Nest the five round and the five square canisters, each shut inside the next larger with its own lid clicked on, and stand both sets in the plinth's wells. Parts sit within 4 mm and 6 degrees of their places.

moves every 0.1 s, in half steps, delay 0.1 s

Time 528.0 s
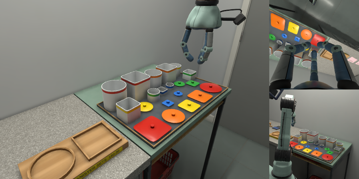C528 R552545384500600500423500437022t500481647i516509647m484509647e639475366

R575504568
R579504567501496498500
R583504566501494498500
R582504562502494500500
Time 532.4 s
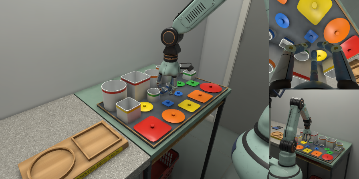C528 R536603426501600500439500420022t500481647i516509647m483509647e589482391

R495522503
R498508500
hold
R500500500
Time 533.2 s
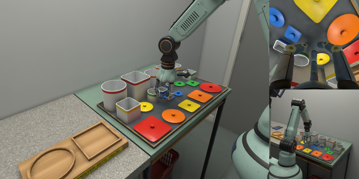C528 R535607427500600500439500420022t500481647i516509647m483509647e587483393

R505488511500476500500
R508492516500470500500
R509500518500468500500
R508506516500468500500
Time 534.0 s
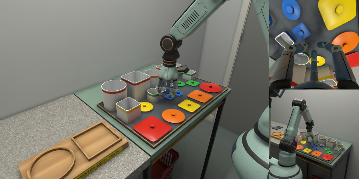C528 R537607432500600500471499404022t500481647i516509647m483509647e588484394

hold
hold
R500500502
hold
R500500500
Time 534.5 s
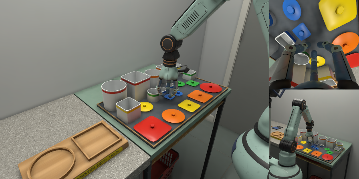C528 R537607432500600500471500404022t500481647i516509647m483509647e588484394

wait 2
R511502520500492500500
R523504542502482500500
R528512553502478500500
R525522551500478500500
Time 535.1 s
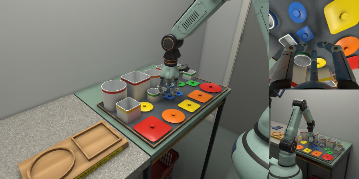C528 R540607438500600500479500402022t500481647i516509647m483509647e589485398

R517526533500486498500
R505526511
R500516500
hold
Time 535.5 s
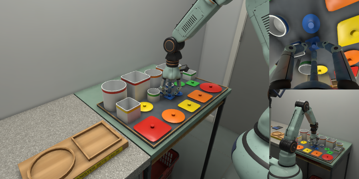C528 R543612444500600499487499401022t500481647i516509647m483509647e587487401

hold
hold
Rt500505500i496497500m504498500
hold
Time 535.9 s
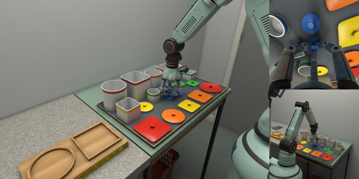C528 R543613443500600500487500401022t500481647i516509647m484509647e587487401

Rt500505500i495497500m505497500
Rt500505500i495498500m505497500
Rt500501500i499500500m501499500
Rt500504498i494497497m505497497
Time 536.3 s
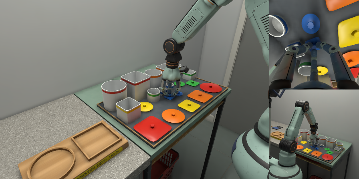C528 R543613443500600500487500401012t500486647i512507648m487507648e587487401

R500502500t500507496i490494494m510494494
Rt500510495i487492492m513493492
R500498500
R500476500i488493493
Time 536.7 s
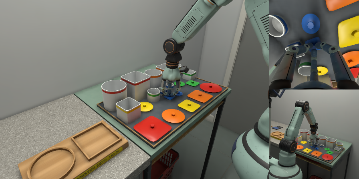C528 R543613443500600500487500401010t500487646i511506646m488507646e587487401

R499450502t500505497i493496496m507496496
R492426508t500504498i494497497m506497497
R483416515500502500500
R468440527500504500500
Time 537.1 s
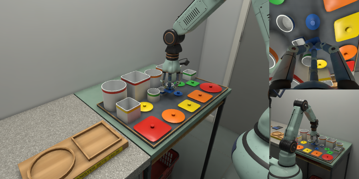C528 R542601445500600500487500401010t500487646i511506646m488507646e590484398

R456478538500506500500
R456508538500506500500
R466522529500506500500
R482516517
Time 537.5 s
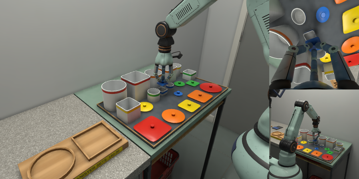C528 R533597452500600500483500402010t500487646i511506646m488507646e587486400

R493506506
hold
R500502500
hold
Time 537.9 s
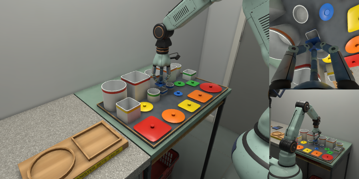C528 R532598453500600500482500402010t500487646i511506646m488507646e585488402

hold
hold
R508514506502498500500
R516528513501494498500
R515534511
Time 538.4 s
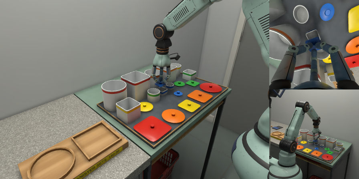C528 R533601454501600501483501401010t500487646i511506646m488507646e584489404

R508532508502498500500
R503526503
R500518500
R500516500
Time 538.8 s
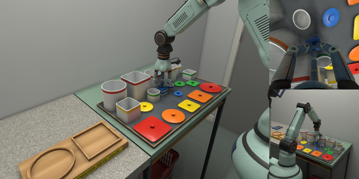C528 R535607455501600501485502401010t500487646i511506646m488507646e583491406

R500516500
R500516500t500506497i493495496
R500514500i492494495m508495496
Rt500507497i490494495m509495496
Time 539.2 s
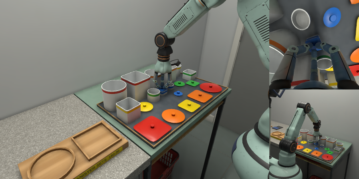C528 R535608455501600502485502401011t500487646i512506646m488507646e582492406

Rt500508497i489493494m510494495
Rt500509496i488493494m511493494
hold
hold
hold
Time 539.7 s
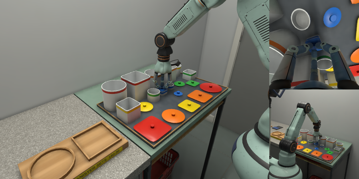C528 R535608455501600502485502401010t500487646i511506646m488507646e582492406

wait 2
R500502500
R500494500
R500486500
R502476501
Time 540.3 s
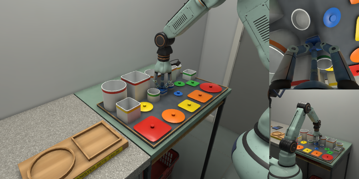C528 R535608455501600502485502401010t500487646i511506646m488507646e583491406

R516458513
R532446529
R550448549
R566460564
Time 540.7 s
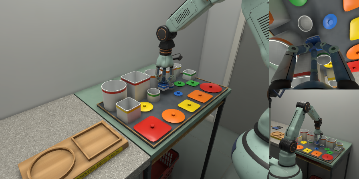C528 R539598460501600502485502401010t500487646i511506646m488507646e588488405

R576468572
R579476575
R576482574500500498500
R577482576
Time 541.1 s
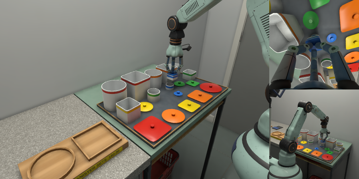C528 R553592473500600501485501401010t500487646i511506646m488507646e593488408

R576484574
R579486575
R573492570
R568502565
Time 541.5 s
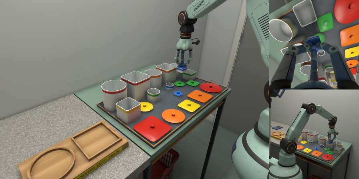C528 R570589490501600501485501401010t500487646i511506646m488507646e598490415

R549514547
R530522528
R511516512
R503506503
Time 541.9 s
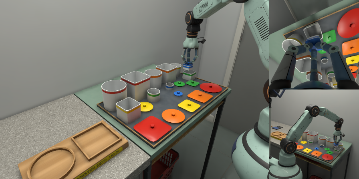C528 R581591501501600501485501401010t500487646i511506646m488507646e601495423

hold
hold
R500500500
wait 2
R512504505505496495500
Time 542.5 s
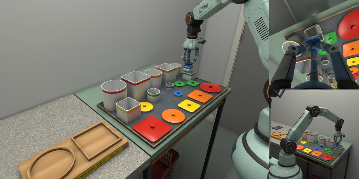C528 R581592501501600501485501401010t500487646i511506646m488507646e601495423

R523512509510492491500
R518532506
R507550502504498499500
R502558501m512495494
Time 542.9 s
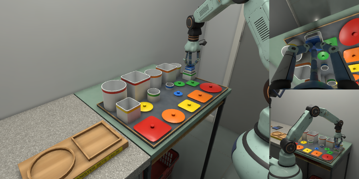C528 R585597503505600506489506401010t500487646i511506646m488507646e602495423

R500550500
R500536498
R500522500
R500510500
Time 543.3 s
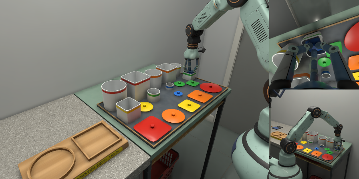C528 R585607503505600506489507401010t500487646i511506646m488507646e600498426

hold
hold
Rt500505498i494496497m506497498
Rt500501500i499500500m501500500
Rt500498500i502501500m498501500
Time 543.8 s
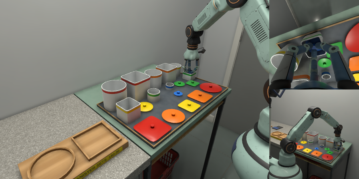C528 R585607503505600507489507401011t500487646i511506646m488507646e600499427

Rt500498500
hold
Rm499501500
Ri501501500
Rm498501500
